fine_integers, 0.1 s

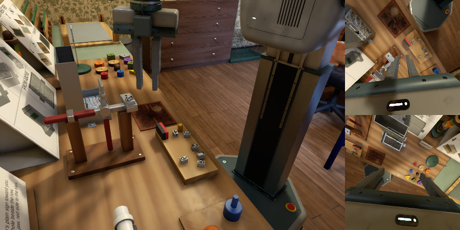R 444 -444 347, 0 0 -100, 0 -100 0, 128. L 538 -73 198, 1 -1 -100, -67 74 -1, 26. Base. Camera 843 357 452, -56 -62 -55, -75 66 3
44366,-44382,34709,-31387,-4,36,12800,53833,-7264,19751,-11288,29231,-136,2577,0,0,0

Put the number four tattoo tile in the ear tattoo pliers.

44367,-44393,34700,-31383,-4,39,12800,50408,-5958,18304,-4964,31013,2,2577,6,-22,-4
